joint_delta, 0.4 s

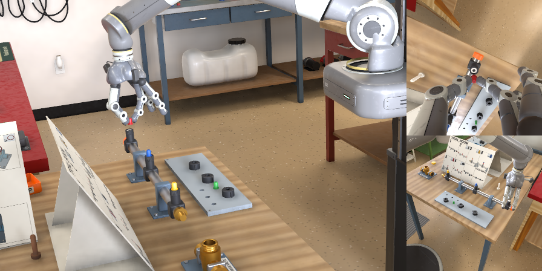R joints 26 63 -22 58 1 75 85, 639 -429 155, 0 1 -100, -89 -45 0, 8, tips 0 -17 176, 30 101 173, 0 14 178, -30 103 173. Torso joints 909. Base. Camera 786 1535 735, -17 -93 -32, -98 21 -7

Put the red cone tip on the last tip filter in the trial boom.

R505509500479497510498492t500504498i500500500m500491497r500500500 B500500500
